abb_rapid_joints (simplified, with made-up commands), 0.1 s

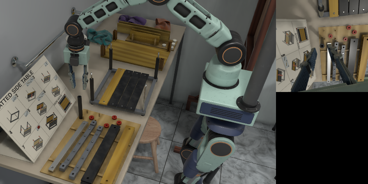R joints -13 49 -2 76 2 55 90, 618 117 211, 0 0 -100, -99 -17 0, 36. Torso joints 443. Camera 135 1094 1049, 17 -76 -63, -96 -27 7
MoveAbsJ [-12.7,49.5,-2.4,76.1,2.0,54.6,90.2], v10, fine, tool0;
g_MoveTo 36.1;
Set_torso [443.4];

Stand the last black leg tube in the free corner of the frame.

MoveAbsJ [-12.8,51.4,-2.1,76.6,2.4,51.8,89.8], v200, fine, tool0;
